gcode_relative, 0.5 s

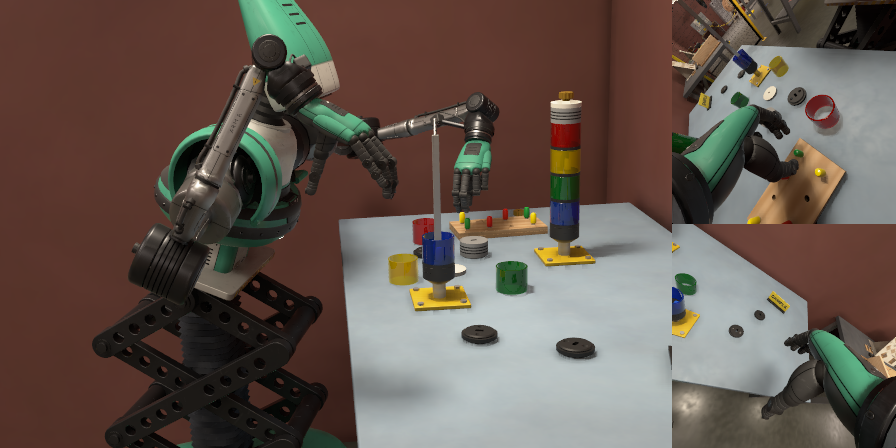R 379 -400 280, 0 0 -100, 100 0 0, 96, tips 15 -12 123, 21 106 124, 4 106 125, -13 107 122, -28 104 102. L 477 286 78, -1 0 -100, 14 99 0, 42, tips 15 -18 124, 24 -75 126, 6 -75 125, -10 -40 66, -22 -39 60. Base. Camera 672 -1636 580, -24 93 -27, 97 23 -6

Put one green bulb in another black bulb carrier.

T2 G91 G1 X-0.1 Y2.6 Z-8.9 A0.0 B0.0 C0.0 S42.0
